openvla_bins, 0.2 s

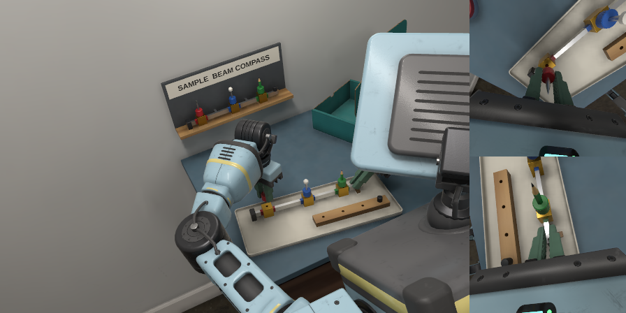R 345 75 1214, -49 75 44, -21 -59 78, 7. L 82 105 1164, 18 76 63, 72 33 -61, 20. Base. Camera 898, -17 -77 -62

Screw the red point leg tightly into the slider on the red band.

128 128 128 128 128 128 1 129 132 132 128 128 128 0 128 128 128
